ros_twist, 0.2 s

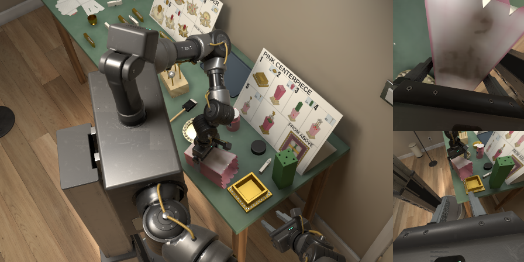R 374 -171 271, -26 78 -57, 95 31 0, 45. L 264 219 58, -1 1 -100, -76 -65 0, 110. Base. Camera 91 -679 1565, 9 56 -82, 97 -24 -6

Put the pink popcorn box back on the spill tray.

right_twist: {linear: {x: 0.000, y: 0.000, z: 0.000}, angular: {x: 0.00, y: 0.00, z: 0.00}}
right_gripper: {position: 0.045}
left_twist: {linear: {x: 0.000, y: 0.000, z: 0.000}, angular: {x: 0.00, y: 0.00, z: 0.00}}
left_gripper: {position: 0.110}
cmd_vel: {linear: {x: 0.000, y: 0.000}, angular: {z: 0.00}}
